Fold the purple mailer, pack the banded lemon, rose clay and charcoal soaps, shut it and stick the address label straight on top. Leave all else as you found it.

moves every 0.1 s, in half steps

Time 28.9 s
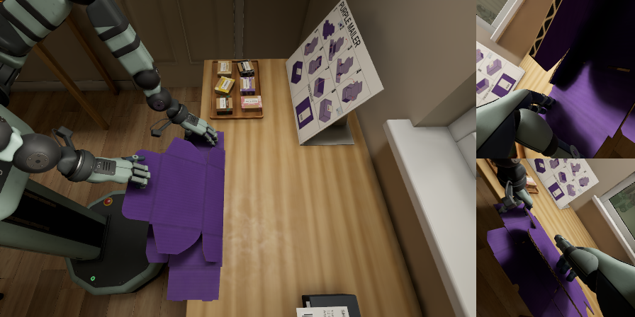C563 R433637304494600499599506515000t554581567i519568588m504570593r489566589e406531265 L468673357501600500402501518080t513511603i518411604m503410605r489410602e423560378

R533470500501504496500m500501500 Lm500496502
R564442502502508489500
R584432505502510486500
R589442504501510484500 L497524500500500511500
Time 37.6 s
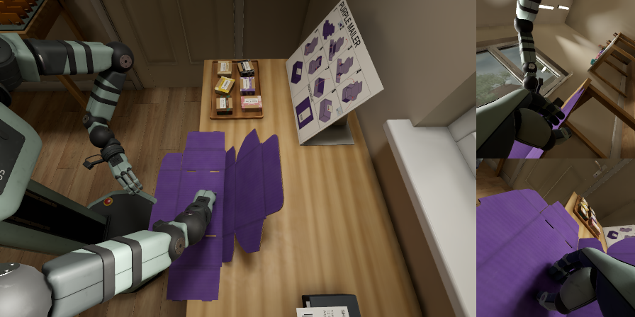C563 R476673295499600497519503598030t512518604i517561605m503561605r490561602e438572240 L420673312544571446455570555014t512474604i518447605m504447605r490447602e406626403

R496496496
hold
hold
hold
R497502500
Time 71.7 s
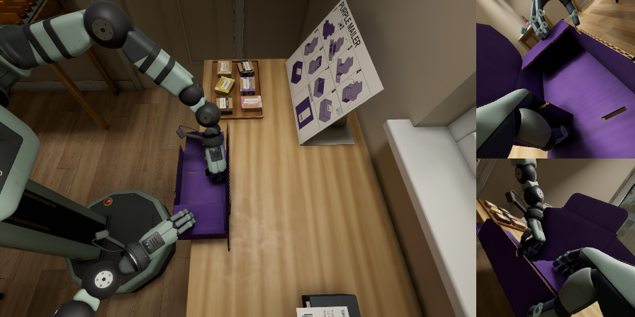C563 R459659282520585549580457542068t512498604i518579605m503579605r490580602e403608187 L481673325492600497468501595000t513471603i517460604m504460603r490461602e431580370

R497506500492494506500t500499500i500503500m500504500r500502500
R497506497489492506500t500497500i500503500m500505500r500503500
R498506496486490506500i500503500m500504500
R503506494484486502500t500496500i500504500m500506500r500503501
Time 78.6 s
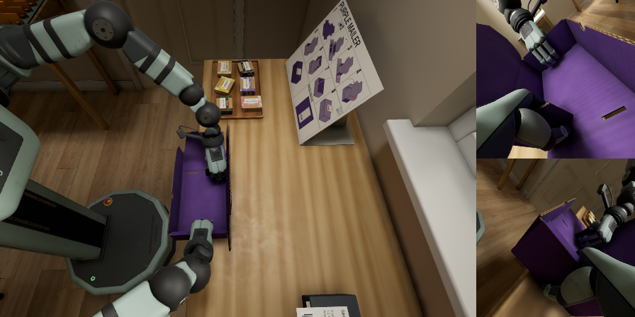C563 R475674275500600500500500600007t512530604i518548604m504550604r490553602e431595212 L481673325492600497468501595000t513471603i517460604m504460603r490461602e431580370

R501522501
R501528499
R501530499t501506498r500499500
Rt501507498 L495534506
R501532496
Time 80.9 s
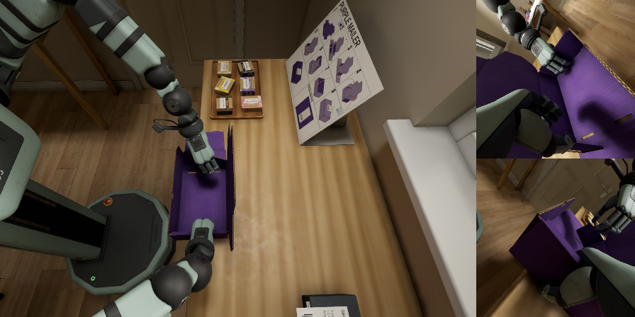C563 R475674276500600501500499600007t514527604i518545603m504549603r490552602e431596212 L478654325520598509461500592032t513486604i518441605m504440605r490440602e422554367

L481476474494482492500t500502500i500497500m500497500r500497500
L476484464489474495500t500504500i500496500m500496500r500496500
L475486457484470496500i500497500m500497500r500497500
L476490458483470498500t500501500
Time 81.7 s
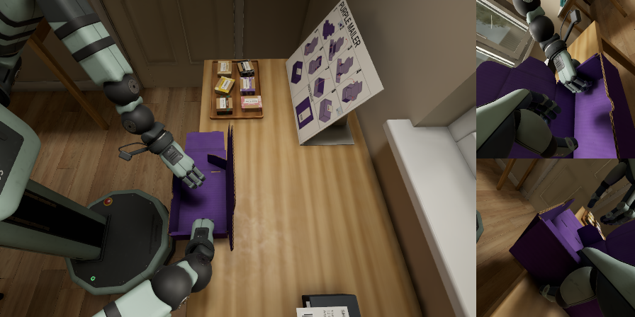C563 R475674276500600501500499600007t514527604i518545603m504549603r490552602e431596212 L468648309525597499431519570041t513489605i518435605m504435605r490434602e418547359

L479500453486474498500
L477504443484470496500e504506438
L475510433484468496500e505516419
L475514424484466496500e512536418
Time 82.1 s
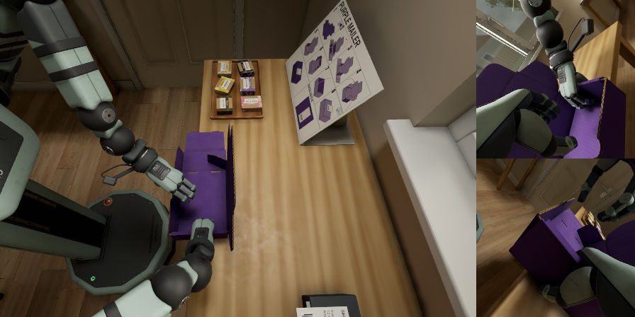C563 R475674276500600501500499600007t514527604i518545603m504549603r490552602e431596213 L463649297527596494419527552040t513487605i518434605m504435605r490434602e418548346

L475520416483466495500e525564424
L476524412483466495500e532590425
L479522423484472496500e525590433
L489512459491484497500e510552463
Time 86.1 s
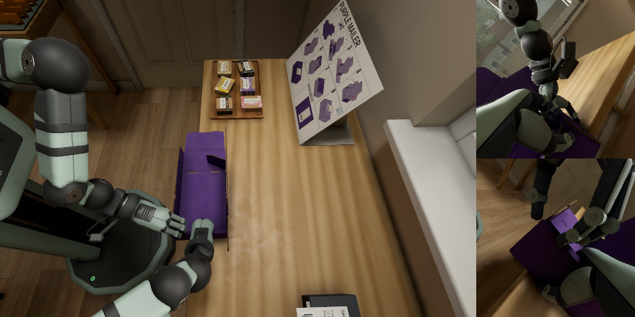C563 R475674275500600502500498600007t513528604i517545603m504549603r490550601e431596213 L459657277537592489411538526032t513483604i518438605m503437604r490437602e425572328

hold
Rt502523490i500490496r500499500 Li500500499m501500502
Rm500497499 Li500501500
hold
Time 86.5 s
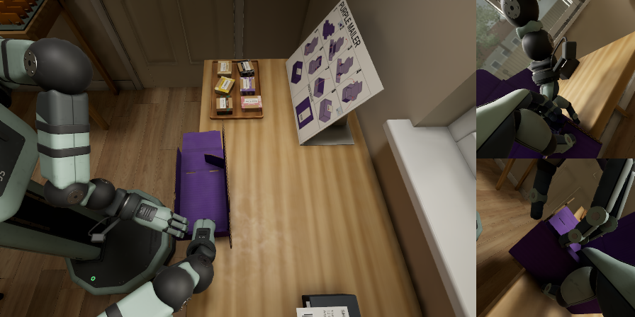C563 R476674275500600502500498600005t513530604i518546604m504548603r490550602e431595212 L460657277538592490412539526033t513484605i518438605m504438605r490437602e425571328

R496506502
R493512502 Lm500499501
R490516502497500500500t503523490i499489495r500497499
R490518502
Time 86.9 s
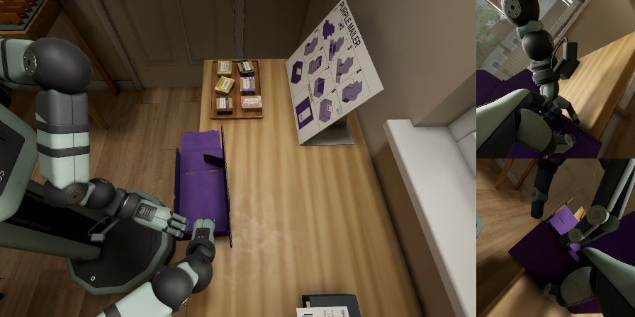C563 R476674276501600502500498600004t513530604i518546603m504548603r490549602e431595212 L460657277538592490412539526033t513484605i518438606m504438606r490437602e425571328

hold
Ri498491497
hold
L497502500t500501500i500499500m500498501r500499500
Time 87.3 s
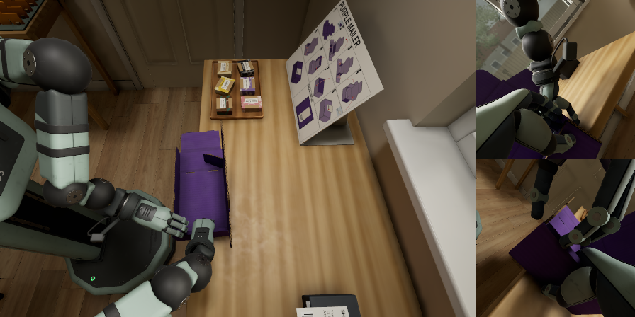C563 R476674276501600502500498600004t512529604i517545603m503548603r490549601e431595212 L460657277538592490412539526034t513484605i518438606m503437606r490437602e425571328

R492522500 L494488500t500502500i500498500m500497501r500498500e508502518
R492526500 L495474509499502501500t500499500i500500499m500499500r499500500e517504541
L498462540497506500500t500499500r500501500e525494584
R493528499 L506458572496512499500t500497500i500503500m500505499r500502500e521474618
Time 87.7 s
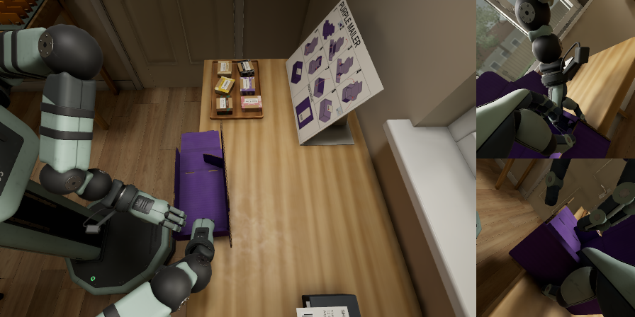C563 R476674276501600502500498600004t511529604i517545603m503547603r490549601e431595212 L459651282537592488412539528034t513484605i518438605m503436606r490437602e428571336

R493530499 L510466594494516497500t500496499i500501500m500503499r500503500e507460644
L507476600491518497500t500498500i500500501r500501500e494472670
L504488589491518497500t500496500i500502500m500504500r500504500e484500675
L504498575491516497500t500496500m500502500r500504500e474526662
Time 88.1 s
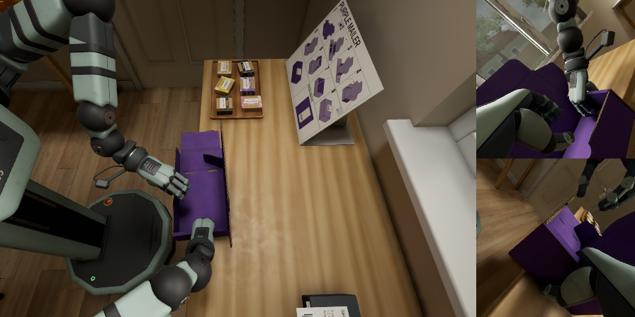C563 R476674276501600502500498600004t511529604i517544603m503547603r490548601e431596212 L461647301537590479417542536027t513480604i518439605m504441605r490440602e428566370

L505502568491518497500t499500500m500501500r500501500e463540644
L505504571491520497500t500498500i500504500m500503500r500502500e453544632
L507502575489522495500t500496500i500505500m500505500r500505500e446542616
L505506579489526495500i500505500m500505500r500505500e437538605
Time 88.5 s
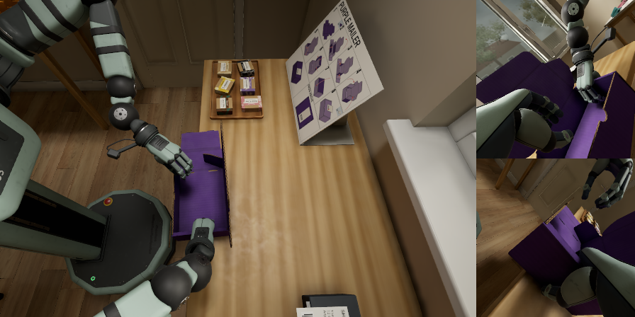C563 R476674276501600502500498600004t511529604i517544603m503547603r490548601e431596212 L461648316535588468424547545020t513477604i518444605m504445605r490444602e419574397

L507510583487526493500t500496500i500505500m500505500r500505500e433534591
L507512583490524493500t500496500i500505500m500505500r500505500e436528571
L507518580491522495500t500496500i500505500m500505500r500505500
L508528565493518496500t500496500i500505500m500505500r500505500
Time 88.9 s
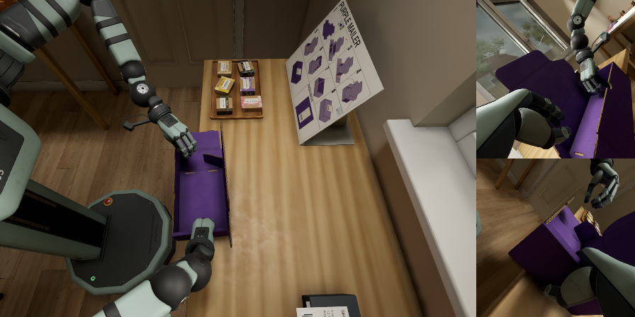C563 R476674276501600502500498600004t511528604i517544603m503547603r490548601e431596212 L463651333532584456434553553009t513472604i518450605m504451605r490450602e405580413

L509540555493514499500t500496500i500505500m500505500r500505500
L509544549494512497500t500496500i500505500m500505500r500505500
L513544548494512497500t500496500i500506500m500506500r500505500
L525550540496510499500t500495500r500504500
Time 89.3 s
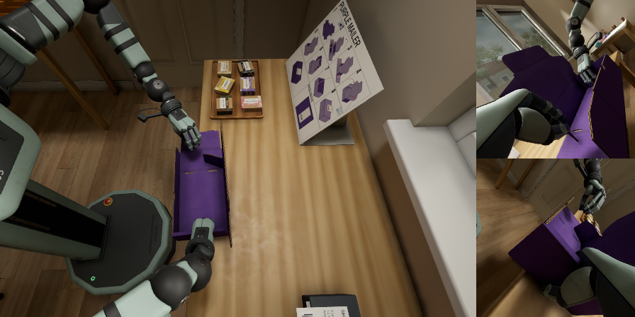C563 R476674276501600502500498600004t511528604i517544603m503547603r490548601e431596212 L465660343529581450440557557000t513468605i518456606m504457606r490456602e403587416

L543550524497508500500t500495500
L562534490t500494498i500505498m500502499
L561516459t502482492i499512495m500505497
L526508437t501484493i499510496
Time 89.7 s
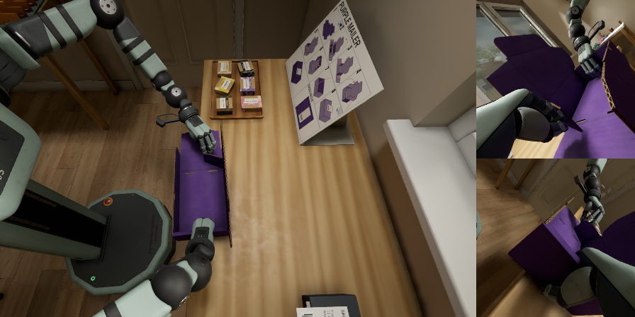C563 R476674276501600502500498600004t511528604i517544603m504547603r490548601e431596212 L476666340528581449442557558000t512463604i519458605m503460605r490458602e411593409

L495508427t501491497i499507498m500502499
L491506422t501498500i499503499m501500500
L509504423
L533502430t501499499i500501500
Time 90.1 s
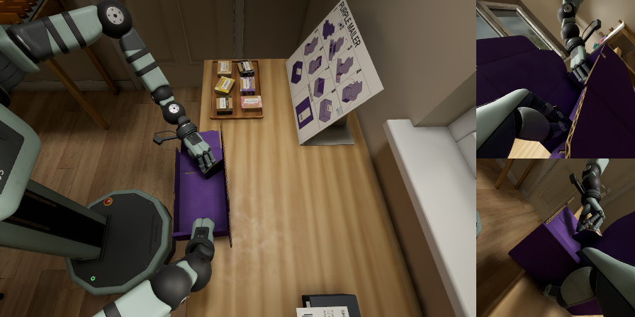C563 R476674276501600502500498600004t511528604i517544603m504547603r490548601e431596212 L476667324528581449442557558000t512465605i518458605m504459605r490458602e418595402

L542502444t500498499
L529500469
L510500493t500496499i499503499
hold
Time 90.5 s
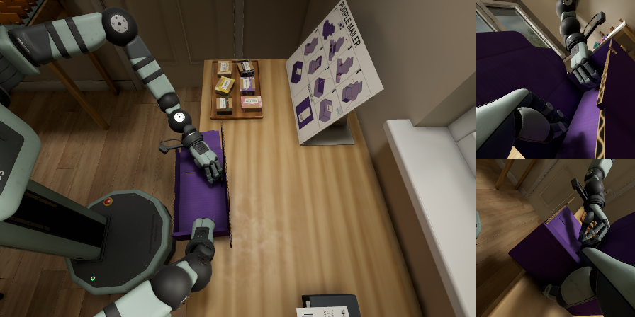C563 R476674276501600502500498600004t511528604i517544603m504547603r490548601e431596212 L481667318528581449442557558000t512465604i518458606m504459605r490459602e422597396

hold
L485500530e481498529
L469500562
L473500581
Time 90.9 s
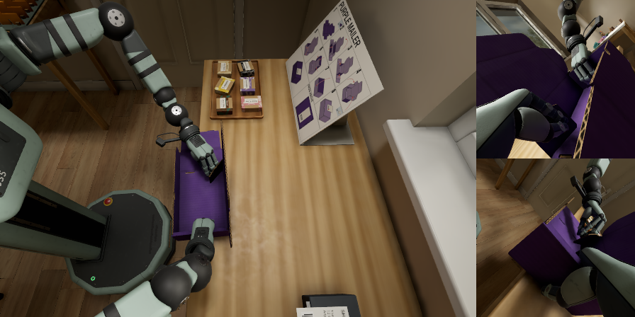C563 R476674276501600502500498600004t511528604i517544603m504547603r490548601e431596212 L477667327528581449442557558000t512465604i518458606m504459605r490458602e419596401

L488498585500502500500
L486496583500510500500i500502499
L475492576501520501500
L465490560503526500500t500497498
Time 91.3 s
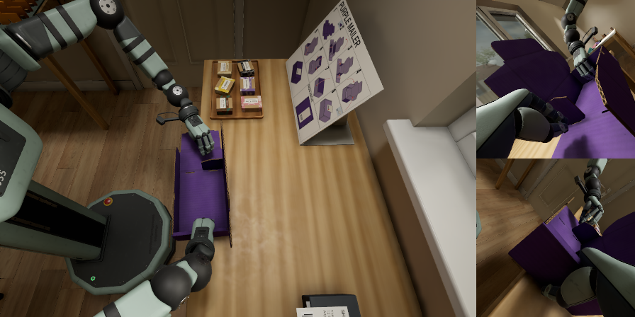C563 R476674276501600502500498600004t511528604i517544603m504547603r490548601e431596212 L472665343523581447447556564000t512465604i518459605m504459605r490458602e411593409

L458490545503530500500t500497499
L452492537504532501500
L447494533504532501500t500496499
L440498529503532500500
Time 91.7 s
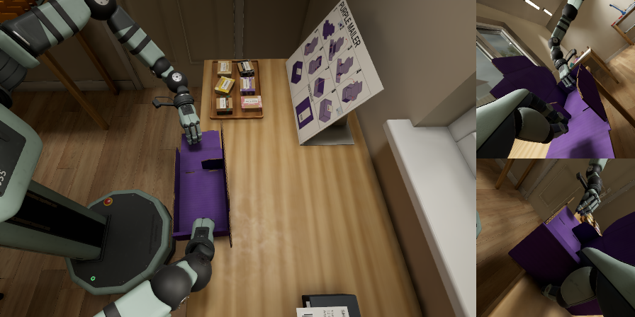C563 R476674276501600502500498600004t511528604i517544603m504547603r490548601e431596212 L461664351511583445463555575000t512466604i518459605m504459605r490458602e407589413

L431500523501530501500t500497499
L415504508501520501500
L410504487t500497498
L433498451e489478506
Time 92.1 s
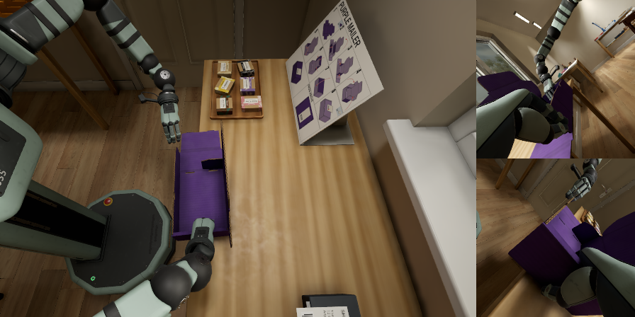C563 R476674276501600502500498600004t511528604i517544603m504547603r490548601e431596212 L444665351505583445472554579000t512466604i518460605m504459605r490458602e402585416

L474492429e514492491
L523494450i500499500
L558500485
L576506498
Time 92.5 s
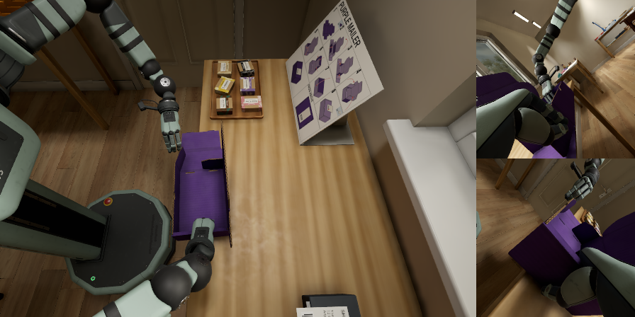C563 R476674276501600502500498600004t511528604i517544603m504547603r490548601e431596212 L450663343504584445472554580000t512466604i518460605m504459605r490458602e406585413

L577514488
L571516465
R491530497 L556516446
L537512431500500500500i501499500
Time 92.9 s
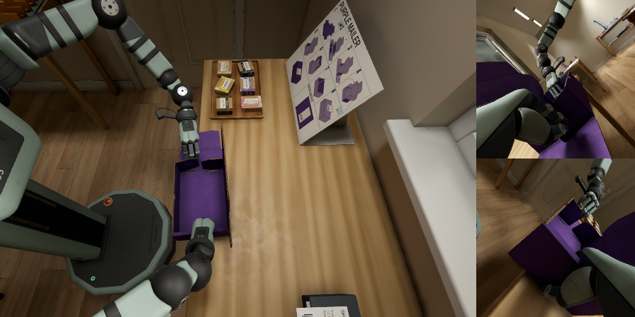C563 R476674276501600502500498600004t511528604i517544603m504547603r490548601e431596212 L463667335504583445472554580000t512466604i518460605m504460605r490458602e415591405

L519508424
L493504422m499500500
L477502431
L479500458
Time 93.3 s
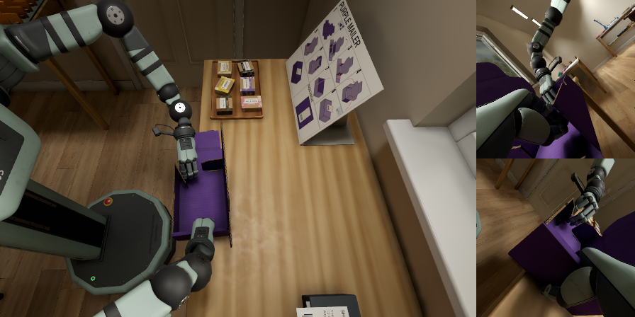C563 R476674276501600502500498600004t511528604i517544603m504547603r490548601e431595212 L461667319504583445472554580000t511467604i518461605m503460605r490458602e421592398

L491500486
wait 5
L500500500
hold
hold
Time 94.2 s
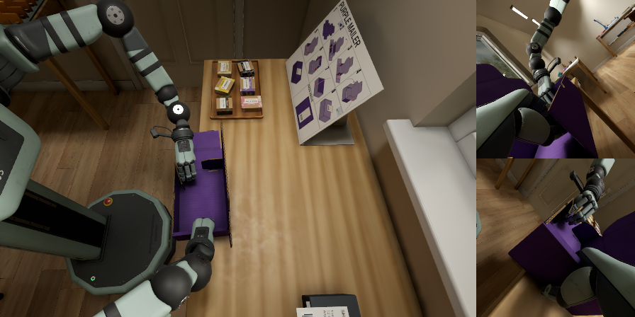C563 R476674276501600502500498600004t511528604i517544603m504547603r490548601e431596212 L461667319504583445472554580000t511466604i519460605m503460605r490458602e421592398

L517498532
L527496564499500499500
L511496579
L484498578499498499500t500497499
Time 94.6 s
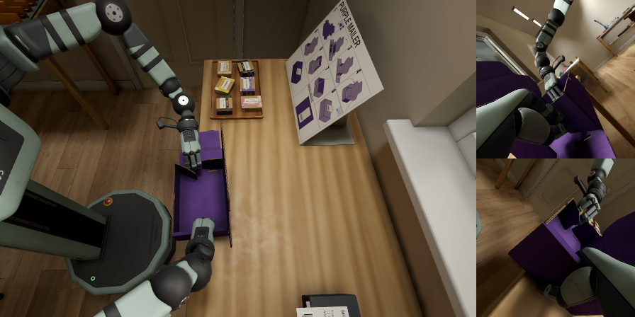C563 R476674276501600502500498600004t511528604i517544603m504547603r490548601e431595212 L464667329505583445473554579000t511466603i519460605m503460605r490458602e418592402

L470494576498488496500t500499499i501497500m500498500r500498500e449490557
L470490570497476494500t500501500i501495501m500497500r500497500
L475490556496472493500t500506500i500490501m500492500r500493500
L480492539497476492500t500509501i500486502m500490501r500492500
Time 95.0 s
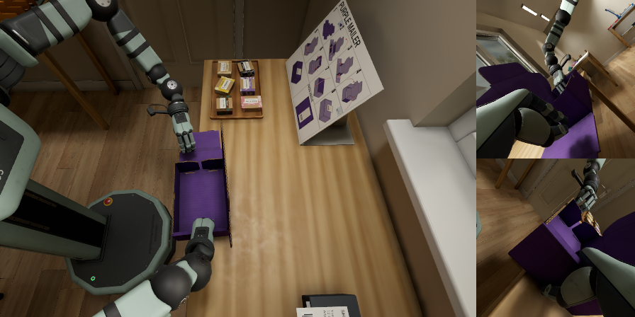C563 R476674276501600502500498600004t511528604i517544603m504547603r490548601e431595212 L458665344516581444464557574000t511468603i519457606m503456605r490455602e407590413

L483494533497476492500i500488501m500491501r500492500
L481496535496476493500t501501500i500497499m500498500r500498500
L472502548497470492500t501502500i499498499m500497500r500497500
L462510561495466490500t501501500i499499499m500499500
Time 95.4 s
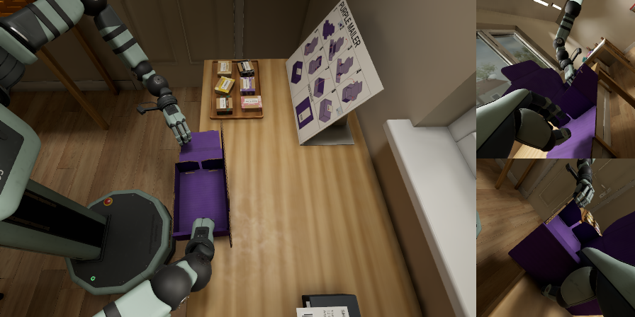C563 R476674276501600502500498600004t511528604i517544603m504547603r490548601e431595212 L454664352531579447455561565013t512474604i519448606m503449605r490449602e396590420

L453522568494462489500t500505500i499495500m500495500r500495500
L447534568494462489500t500502500i500498500m500498500r500497500
L443546567494462489500t500504501i500496500m500495500r500495500
L447548562494464489500t501506501i500494500m500493500r500493500
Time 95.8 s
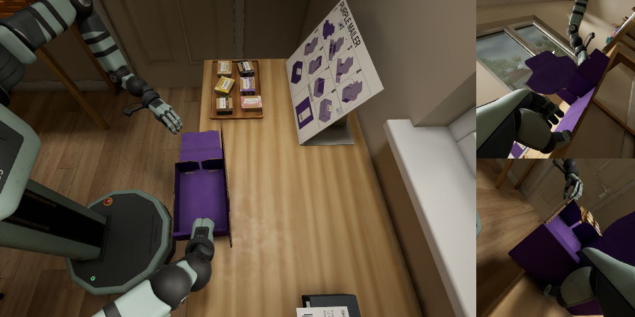C563 R476674276501600502500498600004t511528604i517544603m504547603r490548601e431596212 L443670367551573455444568547020t512478604i518444606m503445605r490444602e382598426

L466532539498478493500t501507500i500493500m500492500r500492500
L488510513500492497500r500495500
hold
Lt500501500
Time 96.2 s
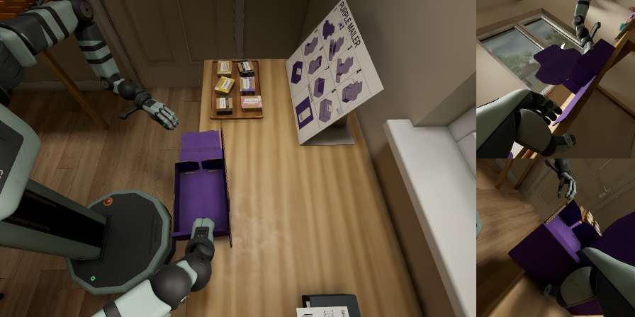C563 R476674276501600502500498600004t511528604i517544603m504547603r490548601e431596212 L439674373558571460442571541034t513484604i518437606m503437605r490437602e380603427

hold
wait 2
L501500496
hold
hold
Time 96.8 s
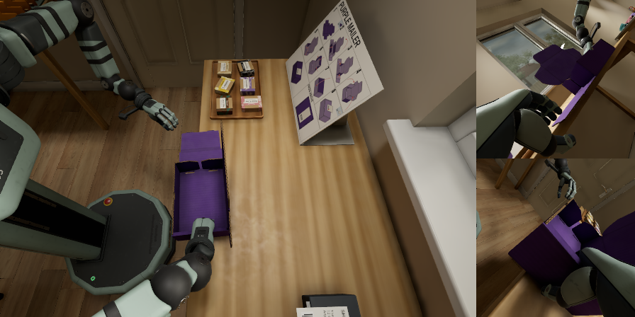C563 R476674276501600502500498600004t511528604i517544603m504547603r490548601e431596212 L439674372558571460442571541035t513485604i518437606m503437605r489437602e380603427

hold
L503536494t500502500i500498500m500498500r500498500
L502568486t500501500e537564475
L504568479t500504500i500496500m500496500r500496500e532566472
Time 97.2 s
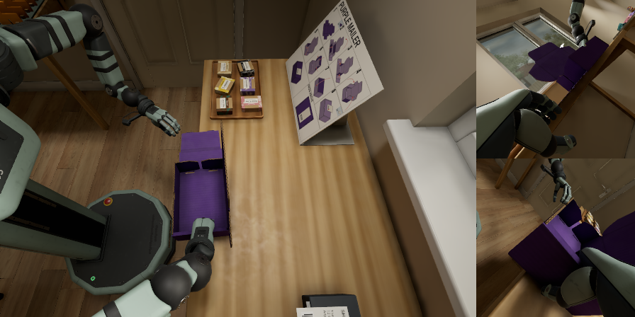C563 R476674276501600502500498600005t511528604i517544603m504547603r490548601e431596212 L439683370558571459442570541038t513486604i518435606m503435605r489435602e384610424

L511544474500498500500t500501500i500499500m500499500r500499500e521548478
L533524465t500504500i500496500m500497500r500496500e525530479
L552512459t500501500i500499500m500499500r500499500
L551498466t500505500i500496500m500496500r500496500
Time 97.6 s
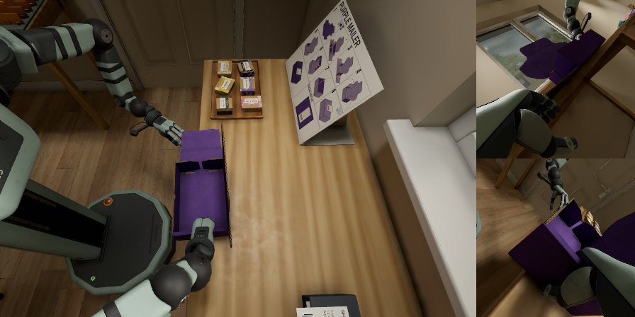C563 R476674276501600502500498600005t511528604i517544603m504547603r490548601e431596212 L447688363558571460442571540043t512488604i518432606m503433605r489432602e390617419

L538486478t500501500i500499500m500499500r500499500
L519460488t500504500i500496500m501495500r500496500
L510436495500504500500t500501500i500499500m501497500r500499500
L513432498500516500500t500504500i500496500m501494500r500496500
